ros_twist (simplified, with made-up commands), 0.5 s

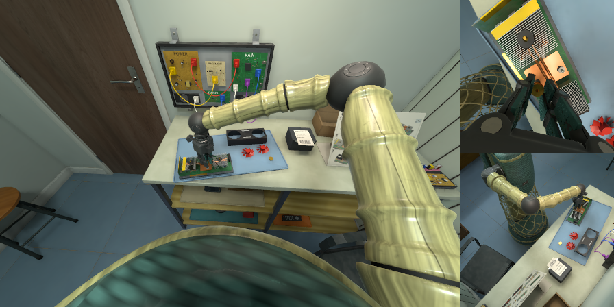R 569 271 85, -1 0 -100, 91 -41 -1, 20. Camera 126 21 680, 65 18 -74, 27 -96 0

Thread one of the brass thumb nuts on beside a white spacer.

twist: {linear: {x: 0.000, y: -0.004, z: -0.016}, angular: {x: 0.00, y: 0.00, z: 0.00}}
gripper: {position: 0.016}
